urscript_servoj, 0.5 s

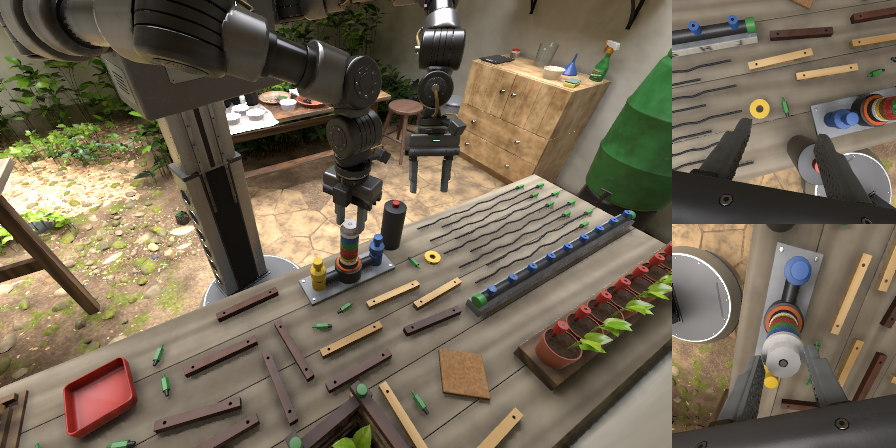R joints 97 -10 -118 73 -63 15 -106, 531 36 184, 0 0 -100, 98 19 0, 40. L joints 101 39 -123 102 -39 -5 -70, 594 234 211, 32 -28 -91, -66 -75 0, 62. Torso joints 866. Camera 864 -336 627, -53 52 -67, 70 71 0
servoj([1.6885, -0.1826, -2.0673, 1.2684, -1.1021, 0.2612, -1.8451]) # right
rq_move(163) # right
servoj([1.7691, 0.6839, -2.1538, 1.7820, -0.6857, -0.0906, -1.2276]) # left
rq_move(111) # left
set_torso([0.866])

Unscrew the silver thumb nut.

servoj([1.6152, -0.1557, -1.9344, 1.2336, -1.2295, 0.1611, -0.7373]) # right
servoj([1.7654, 0.6842, -2.1546, 1.7817, -0.6827, -0.0933, -1.2293]) # left
set_torso([0.868])
